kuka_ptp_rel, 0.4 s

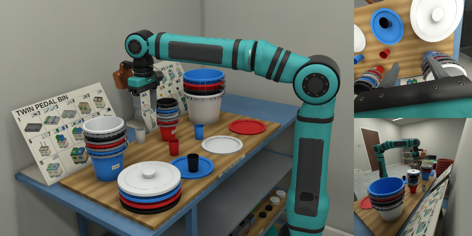R joints -14 -5 92 0 94 14, 579 134 271, 0 0 -100, 0 100 0, 68. Camera -248 1043 722, 56 -74 -37, -80 -59 -4

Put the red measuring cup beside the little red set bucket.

PTP_REL {A1 8.10, A2 -0.99, A3 7.09, A4 0.02, A5 -5.95, A6 -18.10}
GRIP(7.3)
